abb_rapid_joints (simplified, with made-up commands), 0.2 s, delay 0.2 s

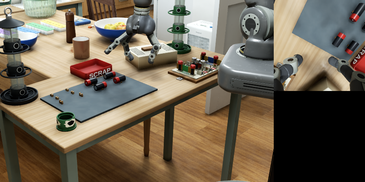R joints 33 23 24 119 -25 43 -16, 522 -93 875, 5 1 -100, 99 9 5, 60, tips 0 -51 176, 30 124 157, 0 32 178, -30 124 157. Torso joints 701. Base. Camera -20 1280 1403, 34 -84 -42, -93 -37 1
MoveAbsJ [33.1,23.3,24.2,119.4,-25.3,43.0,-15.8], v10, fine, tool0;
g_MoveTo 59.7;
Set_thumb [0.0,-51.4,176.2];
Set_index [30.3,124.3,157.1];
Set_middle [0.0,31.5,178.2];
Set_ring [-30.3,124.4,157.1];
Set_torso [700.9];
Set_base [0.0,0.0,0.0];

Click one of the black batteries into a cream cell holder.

MoveAbsJ [21.0,28.6,17.4,112.8,-25.8,41.8,9.7], v300, fine, tool0;
g_MoveTo 38.6;
Set_thumb [0.0,-33.1,176.2];
Set_index [30.3,124.2,157.2];
Set_middle [0.0,27.5,178.2];
Set_ring [-30.3,123.9,157.7];
